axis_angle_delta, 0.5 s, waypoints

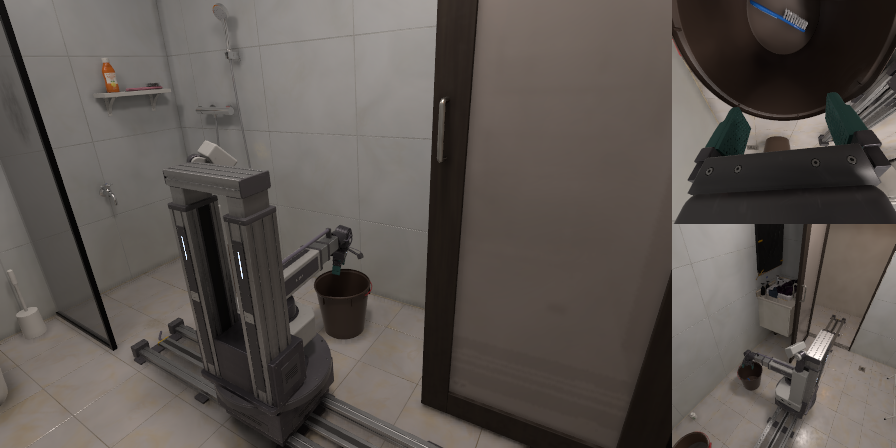R 567 64 343, -5 17 -98, -94 -34 -1, 94. Base. Camera -798 -859 1228, 77 52 -37, 54 -84 -5

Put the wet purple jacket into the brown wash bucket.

position: 0.0 -0.1 12.9; rotation: 0.95 0.30 -0.03 0.4
base: 0.0 0.0 0.0
